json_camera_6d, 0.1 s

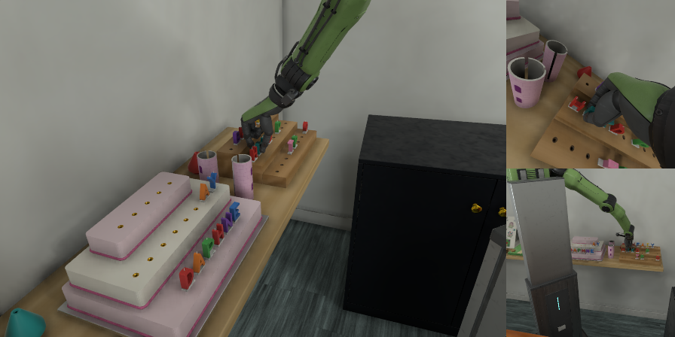R 11 -54 939, 4 88 48, -92 -15 35, 1, tips 15 34 124, 16 58 126, 6 44 74, -10 40 66. Base. Camera 478, -4 -88 -48
{"arm": {"position": [0.011, -0.054, 0.939], "rotation": [-0.381, 0.458, -0.803, -0.924, -0.149, 0.353], "gripper": 0.001, "thumb": [0.015, 0.034, 0.124], "index": [0.016, 0.058, 0.126], "middle": [0.006, 0.044, 0.074], "ring": [-0.010, 0.040, 0.066]}, "base": [0.000, 0.000, 0.000]}

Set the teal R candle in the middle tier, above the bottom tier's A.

{"arm": {"position": [0.011, -0.054, 0.939], "rotation": [-0.381, 0.458, -0.803, -0.924, -0.148, 0.354], "gripper": 0.000, "thumb": [0.016, 0.042, 0.122], "index": [0.017, 0.052, 0.123], "middle": [0.006, 0.044, 0.071], "ring": [-0.010, 0.040, 0.063]}, "base": [0.000, 0.000, 0.000]}
